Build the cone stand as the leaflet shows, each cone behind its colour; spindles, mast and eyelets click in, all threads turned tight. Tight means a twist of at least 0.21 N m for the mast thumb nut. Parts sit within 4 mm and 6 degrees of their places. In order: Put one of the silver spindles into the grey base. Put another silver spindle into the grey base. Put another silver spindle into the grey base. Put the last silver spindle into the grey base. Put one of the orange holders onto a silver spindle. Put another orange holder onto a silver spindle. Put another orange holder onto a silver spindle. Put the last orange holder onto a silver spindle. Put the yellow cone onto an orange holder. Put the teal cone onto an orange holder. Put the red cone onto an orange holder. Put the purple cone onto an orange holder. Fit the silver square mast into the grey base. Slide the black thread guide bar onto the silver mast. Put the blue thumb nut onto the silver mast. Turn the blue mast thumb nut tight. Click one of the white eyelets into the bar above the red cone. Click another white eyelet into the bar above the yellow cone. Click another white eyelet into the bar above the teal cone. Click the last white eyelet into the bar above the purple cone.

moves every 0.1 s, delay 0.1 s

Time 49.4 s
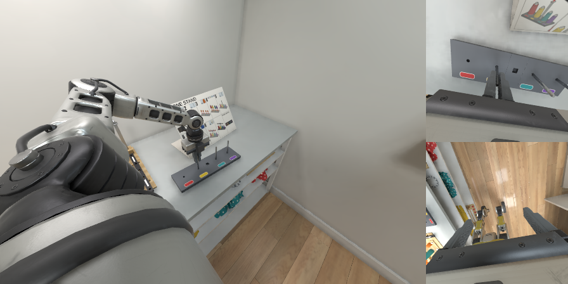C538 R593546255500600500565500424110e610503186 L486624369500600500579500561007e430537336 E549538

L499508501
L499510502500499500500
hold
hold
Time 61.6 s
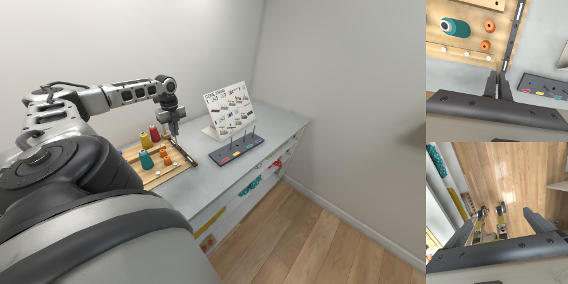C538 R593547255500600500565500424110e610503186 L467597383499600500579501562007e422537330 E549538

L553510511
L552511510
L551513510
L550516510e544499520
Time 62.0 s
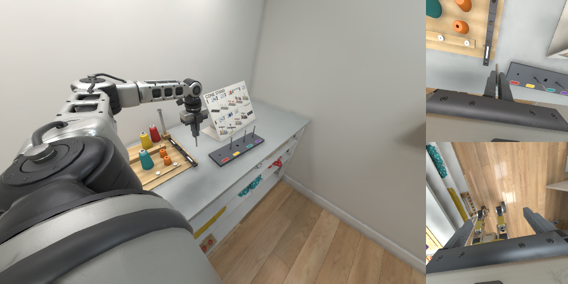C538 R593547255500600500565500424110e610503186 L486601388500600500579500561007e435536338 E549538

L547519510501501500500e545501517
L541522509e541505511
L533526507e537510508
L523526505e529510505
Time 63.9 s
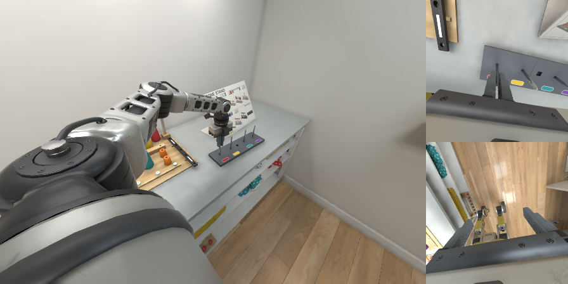C538 R593546255500600500565500424110e610503186 L513621393500600499580500561007e464541347 E549538

L500506500
L500505500
L500503500
hold
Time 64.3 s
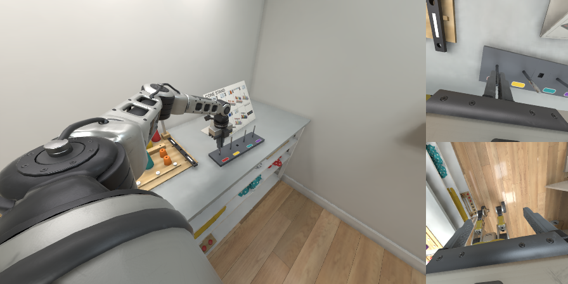C538 R593546255500600500565500424110e610503186 L513623393500600499580500561007e465543347 E549538

hold
L500503500
L500506501
L500508501
L500511501
hold
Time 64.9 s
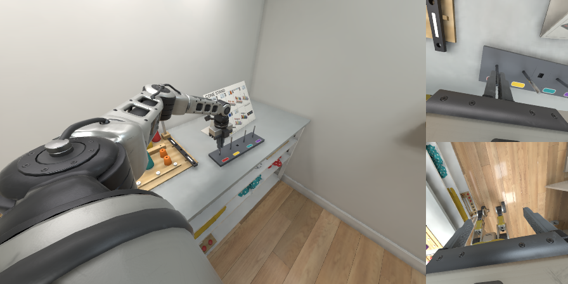C538 R593546255500600500565500424110e610503186 L513624394500600499579501561007e465543347 E549538

hold
L499506501
L499502501
L499500501
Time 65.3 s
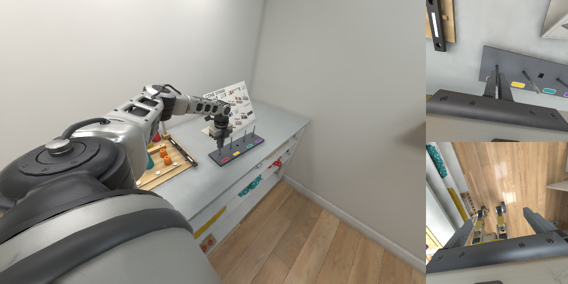C538 R593546255500600500565500424110e610503186 L513624394500600499579501561007e465543347 E549538

L500498501
hold
hold
L500500500
hold
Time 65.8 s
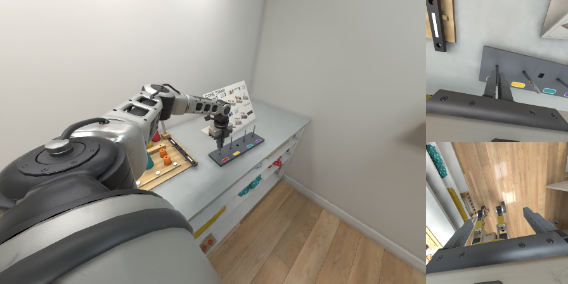C538 R593546255500600500565500424110e610503186 L513623393500600499579501561007e465543347 E549538

hold
hold
L500500500
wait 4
L500500500500500500523
hold
hold
hold
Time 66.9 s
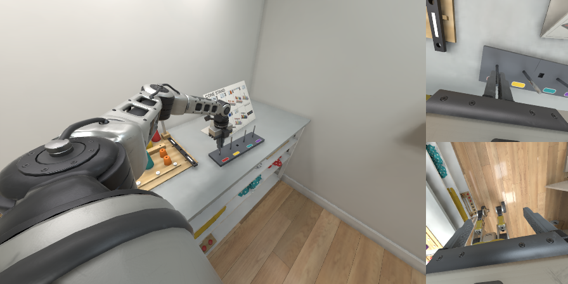C538 R593546255500600500565500424110e610503186 L513623393500600499579500561007e464543347 E549538

hold
hold
hold
hold
L500494500
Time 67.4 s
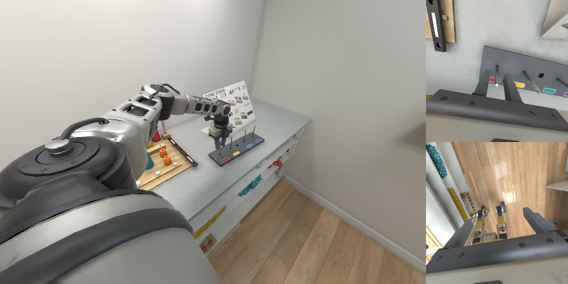C538 R593546255500600500565500424110e610503186 L513623393500600499579500561030e464543347 E549538

L499484501501499501500
L495475501
L491470501501498501500
L483470500502497502500
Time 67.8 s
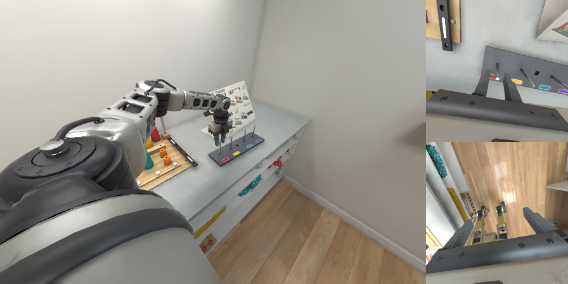C538 R593546255500600500565500424110e610503186 L512616393499600501579500562030e462540347 E549538

L475473498502498503500
L467478497502498503500
L459483497502497502500
L453489497502496502500
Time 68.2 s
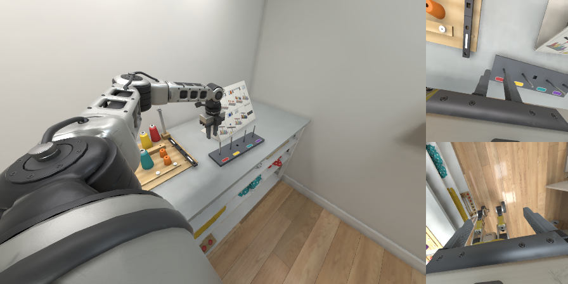C538 R593546255500600500565500424110e610503186 L498604393495600504576501565030e447536344 E549538

L448494497502496503500
L445498496502497504500
L445500496502497503500
L445501496502496503500
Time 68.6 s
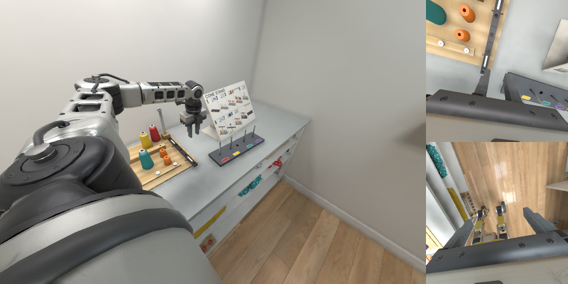C538 R593546255500600500565500424110e610503186 L478602391491599507573502569030e434536338 E549538

L445502496503496503500
L445502496503496504500
Re500500500 L444502496502496504500e473506475
L444502496502497503500
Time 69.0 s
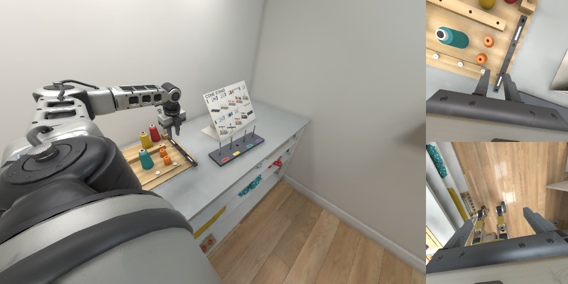C538 R593546255500600500565500424110e610503186 L451603389485598511568502573030e417538325 E549538

L445503496503497503500
L445503495503496504500
L445502496503496503500
L445501496503496503500e485505477
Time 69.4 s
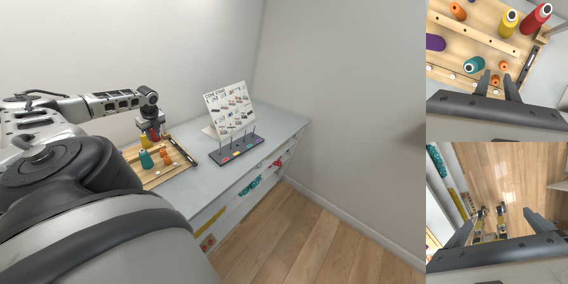C538 R593546255500600500565500424110e610503186 L430604387481597513564502576030e410539317 E549538

L444502496502496503500
L445502496502496503500
L445502496503497504500
L445501496503497504500
